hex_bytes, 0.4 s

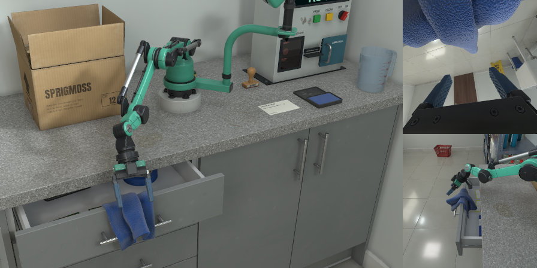R -147 756 1015, 22 76 -62, 94 0 34, 68. Camera 761, 1 49 87, 100 -2 0

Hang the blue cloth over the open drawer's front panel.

6CE7D050D8008008000E8
